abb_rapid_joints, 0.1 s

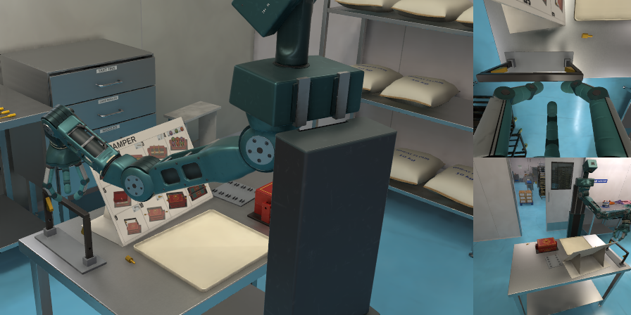R joints -33 57 62 -29 -92 -140, 604 281 209, -2 -2 -100, -96 27 1, 35, tips 0 -26 152, 22 13 152, -23 13 152. Torso joints 724. Base. Camera -810 652 936, 77 -50 -40, -53 -85 4
MoveAbsJ [-33.5,57.1,62.2,-29.5,-91.6,-139.7], vmax, fine, tool0;
g_MoveTo 35.5;
Set_thumb [0.0,-25.8,152.1];
Set_index [22.5,13.0,152.2];
Set_middle [-22.8,13.2,152.1];
Set_torso [724.1];
Set_base [0.0,0.0,0.0];

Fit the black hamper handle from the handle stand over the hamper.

MoveAbsJ [-31.0,61.7,50.2,-28.2,-83.0,-137.4], vmax, fine, tool0;
g_MoveTo 35.2;
Set_index [21.9,12.5,152.0];
Set_middle [-22.9,13.3,152.0];
